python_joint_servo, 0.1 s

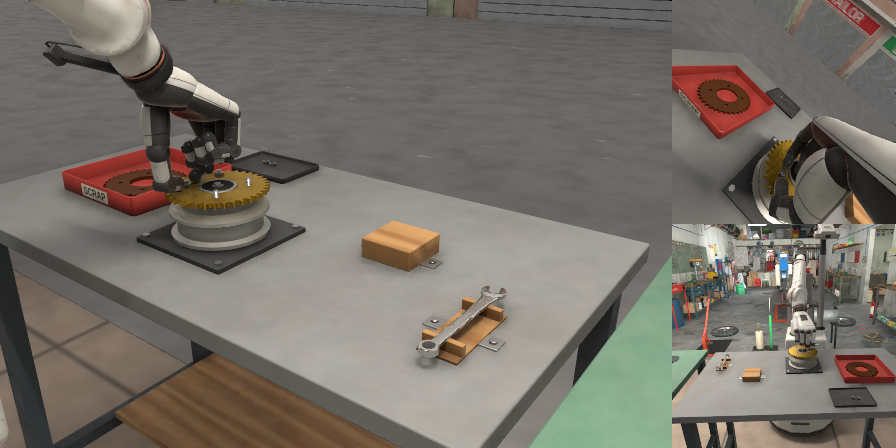R joints 4 -9 132 22 29 -52, 528 36 82, -1 0 -100, 96 29 -1, 8, tips 24 45 155, 25 87 157, 9 62 105, -14 57 94, -31 56 85. Torso joints 409. Base. Camera 18 -751 409, 66 64 -39, 69 -73 -1
arm.servo_j([0.067, -0.155, 2.302, 0.389, 0.510, -0.907])
arm.gripper.move(0.008)
arm.move_thumb(0.024, 0.045, 0.155)
arm.move_index(0.025, 0.087, 0.157)
arm.move_middle(0.009, 0.062, 0.105)
arm.move_ring(-0.014, 0.057, 0.094)
arm.move_little(-0.031, 0.056, 0.085)
torso.move(0.409)
base.move(0.000, 0.000, 0.000)

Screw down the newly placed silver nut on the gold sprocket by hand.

arm.servo_j([0.130, -0.110, 2.260, 0.554, 0.656, -1.325])
arm.move_thumb(0.025, 0.046, 0.155)
arm.move_index(0.024, 0.087, 0.157)
arm.move_ring(-0.014, 0.057, 0.093)
arm.move_little(-0.030, 0.056, 0.084)
